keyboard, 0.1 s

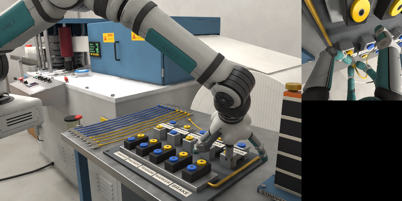R 211 312 664, 18 79 59, 23 -61 76, 17, tips 0 -14 130, 89 -29 145, 12 13 132, -12 13 132, -89 -29 145. Base. Camera 1189, -1 26 97, 100 3 0

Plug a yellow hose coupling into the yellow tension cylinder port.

> f1 s1 k1 j1 x15 thumb 0 3 -1 middle -3 -2 -2 ring 2 -2 -1
